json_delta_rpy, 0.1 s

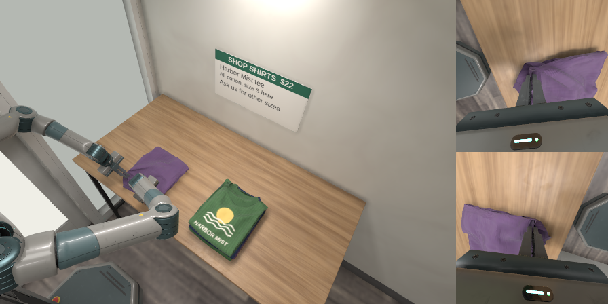R 610 -107 49, 26 14 -95, -96 0 -26, 3. L 610 109 50, 26 -14 -95, 96 -1 27, 5. Base. Camera 224 -799 1319, 53 33 -78, 57 -82 4

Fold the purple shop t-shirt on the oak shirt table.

{"right": {"position": {"x": -0.2, "y": -0.4, "z": -2.0}, "grip": 0.00}, "left": {"position": {"x": -0.2, "y": -0.2, "z": -2.2}, "grip": 0.00}}
